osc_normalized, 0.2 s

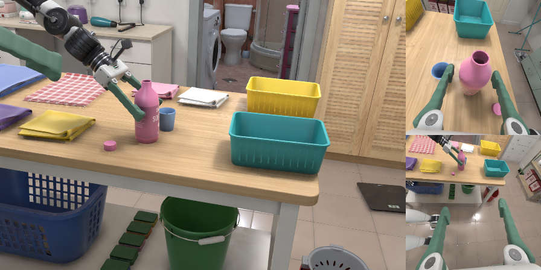R 403 -20 1160, 17 75 -64, 95 4 30, 124. L 376 548 917, 78 -8 -61, -10 -99 0, 97. Camera 733 -414 1302, -18 89 -41, 97 22 5

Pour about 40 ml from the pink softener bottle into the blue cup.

[0.000, 0.000, 0.000, 0.000, 0.000, 0.000, -1.00, 0.000, 0.000, 0.000, 0.000, 0.000, 0.000, 0.07]
